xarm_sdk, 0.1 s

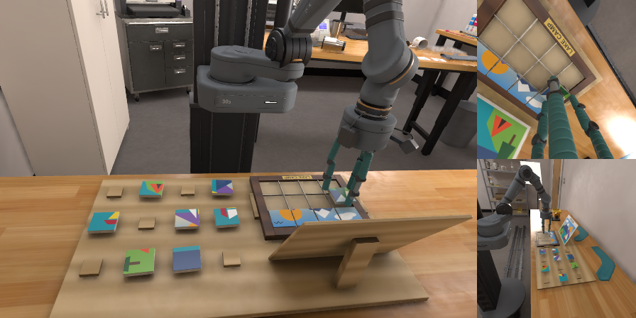R 445 227 55, 0 -1 -100, -100 0 0, 59. Base. Camera 931 -130 483, -81 16 -56, 14 99 8
arm.set_servo_cartesian([445.5, 226.5, 54.9, -179.8, -0.4, -90.0])
arm.set_gripper_position(391)
base.move(0.0, 0.0, 0.0)

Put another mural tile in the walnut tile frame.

arm.set_servo_cartesian([445.5, 226.5, 53.9, -179.8, -0.4, -90.5])
arm.set_gripper_position(319)
